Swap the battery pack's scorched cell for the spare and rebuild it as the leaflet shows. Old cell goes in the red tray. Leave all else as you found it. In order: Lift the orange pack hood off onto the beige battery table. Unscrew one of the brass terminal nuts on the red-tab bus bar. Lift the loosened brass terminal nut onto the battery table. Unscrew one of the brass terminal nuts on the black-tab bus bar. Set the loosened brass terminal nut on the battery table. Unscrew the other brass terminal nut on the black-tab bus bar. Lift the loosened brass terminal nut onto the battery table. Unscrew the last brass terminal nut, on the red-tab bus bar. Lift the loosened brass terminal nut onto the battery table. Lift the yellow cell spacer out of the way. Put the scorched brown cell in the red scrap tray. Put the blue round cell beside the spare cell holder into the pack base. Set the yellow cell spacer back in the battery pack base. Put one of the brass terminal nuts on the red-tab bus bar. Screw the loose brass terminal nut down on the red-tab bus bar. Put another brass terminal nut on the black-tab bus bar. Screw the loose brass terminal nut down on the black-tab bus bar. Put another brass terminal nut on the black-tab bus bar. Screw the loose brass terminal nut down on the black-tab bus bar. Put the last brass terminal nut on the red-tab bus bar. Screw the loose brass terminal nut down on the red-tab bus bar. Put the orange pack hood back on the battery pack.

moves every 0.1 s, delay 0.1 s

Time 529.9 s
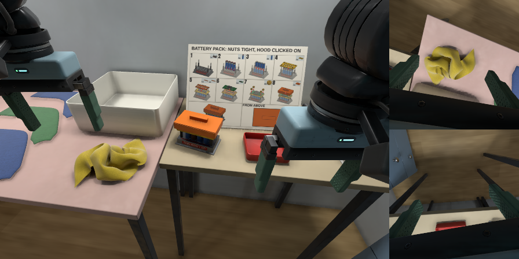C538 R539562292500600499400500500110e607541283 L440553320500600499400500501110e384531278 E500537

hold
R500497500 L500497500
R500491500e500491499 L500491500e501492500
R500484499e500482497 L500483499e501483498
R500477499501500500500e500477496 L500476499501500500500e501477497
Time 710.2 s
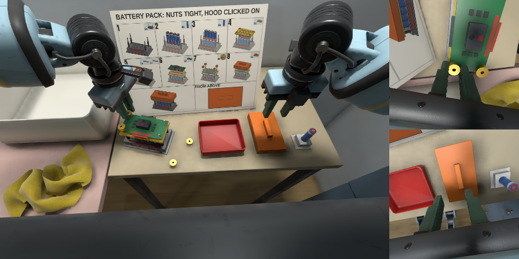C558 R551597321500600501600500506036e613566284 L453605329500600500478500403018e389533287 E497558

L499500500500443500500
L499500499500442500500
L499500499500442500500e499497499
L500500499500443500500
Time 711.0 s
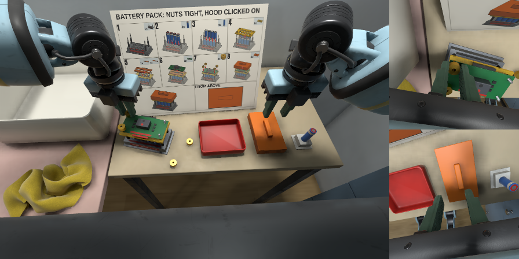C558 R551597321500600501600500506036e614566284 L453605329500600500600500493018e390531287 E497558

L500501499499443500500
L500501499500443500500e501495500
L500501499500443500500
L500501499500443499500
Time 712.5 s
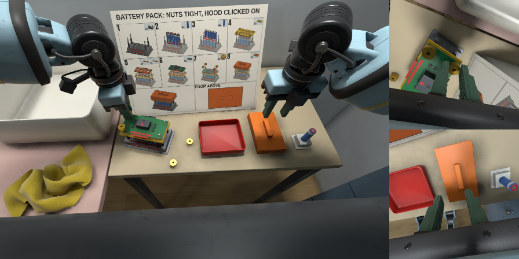C558 R551597322500600501600500506036e614566284 L453605329500600500483500599018e391528287 E497558

L500500500500543500511
L500501499500552501500
L500500500500555501500e501502501
L501500500500557500500
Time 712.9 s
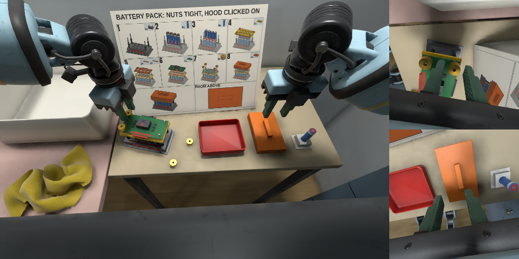C558 R551597322500600501600500506036e614566284 L453605329500600500534500594032e390530287 E497558

L500500500500557500500
L499500500500557501500e500501500
L500499501500557501500
L501500500500557500500
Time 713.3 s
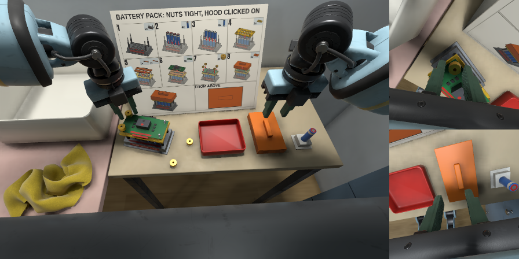C558 R551597322500600501600500506036e614566284 L453605329500600500593500536029e390531287 E497558

L500501500500557500500e498502499
L499500500500557500500
L500499500500558501500
L500500500500558501500
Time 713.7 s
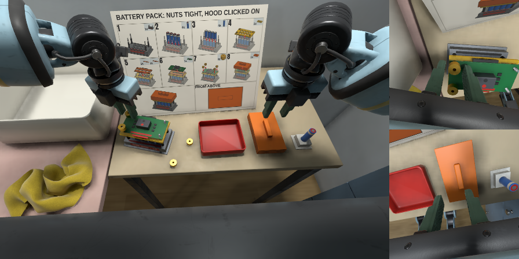C558 R551597322500600501600500506036e614566284 L453605329500600500588500452029e390532287 E497558

L501500500500557500500e500500500
L500500500500557500500
L500500500500557500500
L500500500500557500500
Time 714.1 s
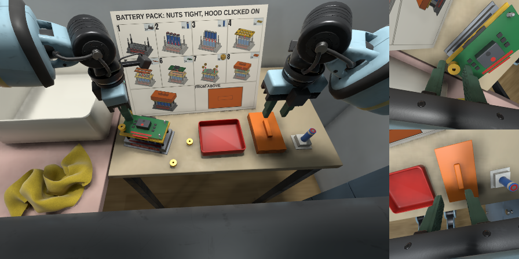C558 R551597322500600501600500506036e614566284 L453605329500600500520500402029e390532287 E497558

L500500500500557501500e500500500
L500500500500558501500
L500500500500558500500
L500500500500557500500e498501499
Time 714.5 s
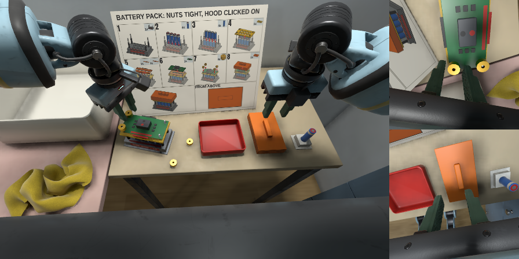C558 R551597322500600501600500506036e614566284 L453605329500600500439500421029e390533287 E497558

L500500500500557501500
L500500500500557501500
L500500501500557500500e500500500
L499500500500557500500
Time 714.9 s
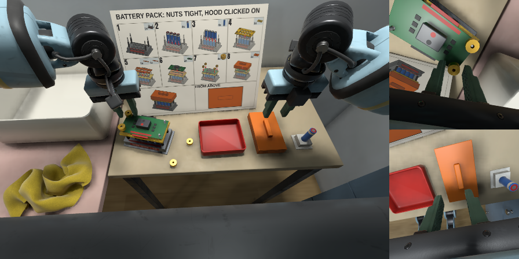C558 R551597321500600501600500506036e614566284 L453605329500600500400500496029e389534287 E497558

L500500500500557501484
L500500500500539501500
hold
L500500500500484500500
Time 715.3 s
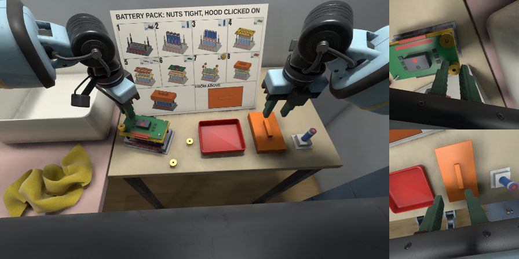C558 R551597321500600501600500506036e614566284 L453605329500600500424500565018e389534287 E497558

L500500500500459500500e501495500
L500500500500446499493
L500500500500443499504
L500500500500443499500
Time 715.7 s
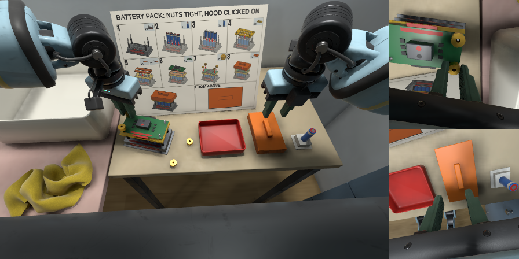C558 R551597322500600501600500506036e614566284 L453605329500600500403500522018e389534287 E497558

L500500500500443499500e500498500
L500500500500443499500
L500500500500443500500
L499500500500443500500e502497501
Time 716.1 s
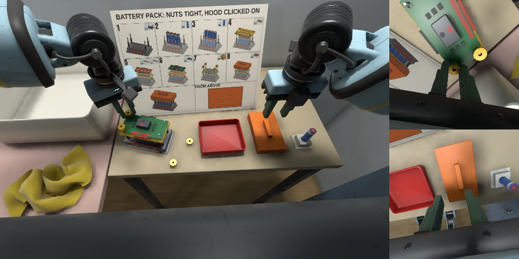C558 R551597321500600500600500506036e614566284 L453605329500600500420500441018e389533287 E497558

L499500500500443499500
L499500500500443499500
L499500500500443500500e501496500
L499500500500443500500
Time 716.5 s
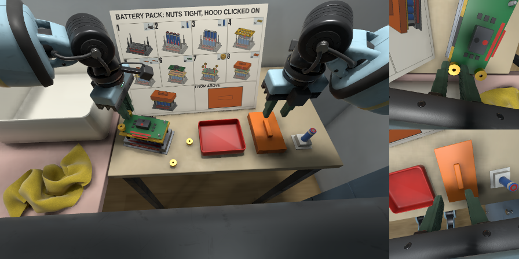C558 R551597321500600501600500506036e614566284 L453605329501600500492500400018e389533287 E497558

L499500499500442500500
L499500499500442500500
L499500499500443500500e502497501
L500500499500444500500
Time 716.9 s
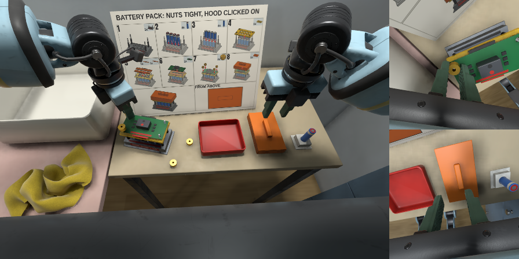C558 R551597322500600501600500506036e614566284 L453605329500600500571500430018e390532287 E497558

L500500499500443499500
L500501499500443499500e502497501
L500501499499443499500
L500501499499443499500
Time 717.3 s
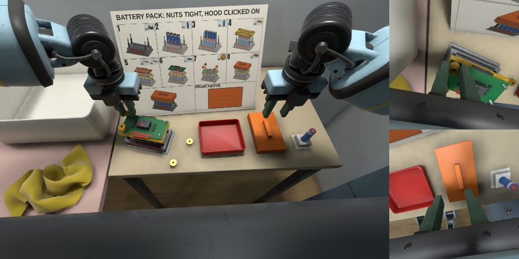C558 R551597322500600501600500506036e614566284 L453605329500600501600500508018e390531287 E497558

L500501499500443499500e501496500
L500501499500443500500
L500501499499443500500
L500501499499443499500
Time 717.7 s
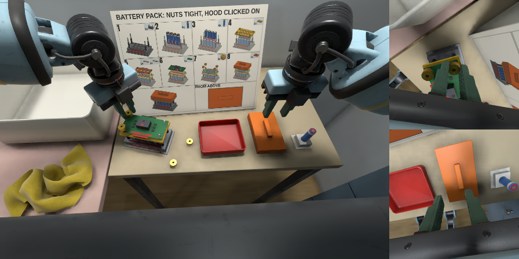C558 R551597322500600501600500506036e614566284 L453605329500600501559500581018e391529287 E497558

L500501499500443499500
L500501499500460500500e501496500
L500501499500483500500
hold
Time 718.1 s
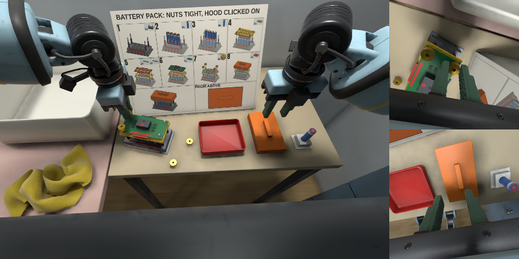C558 R551597322500600501600500506036e614566284 L453605329500600500488499599018e391529287 E497558

hold
L500500500500500500500
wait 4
L500500500500522500514
L500501500499544500511
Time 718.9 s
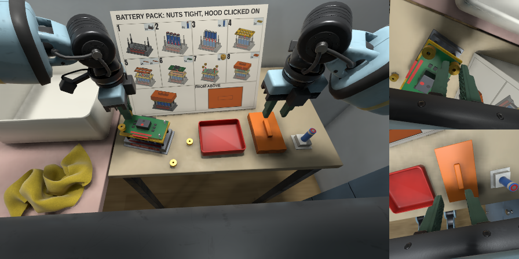C558 R551597322500600501600500506036e614566284 L453605329500600501484499599018e391528287 E497558

L500501500500554500500
L500500500500556500500e500500500
L500499500500557501500
L501499500500557501500
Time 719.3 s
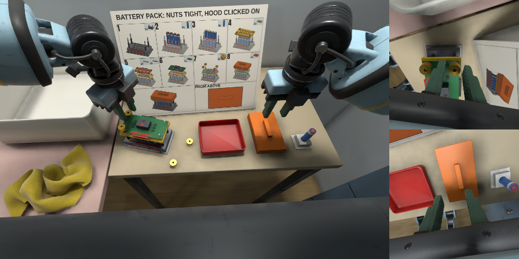C558 R551597322500600501600500506036e614566284 L453605329500600500555500584029e390530287 E497558

L500500500500557500500
L500500500500558500500
L500500500500558500500e500500500
L500500500500557500500
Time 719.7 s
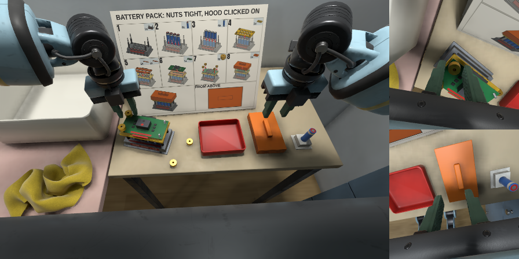C558 R551597322500600501600500506036e614566284 L453605329500600500599500512029e390531287 E497558

L500500500501557500500
L500501500500557500500
L500500500500557501500e500500500
L500500500500557501500
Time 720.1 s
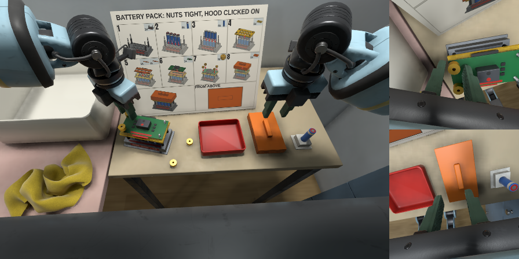C558 R551597322500600501600500506036e614566284 L453605329500600500574500433029e390533287 E497558

L500500500500558500500
L500500500500557500500
L500500500500557500500e500500500
L500500500500558501500
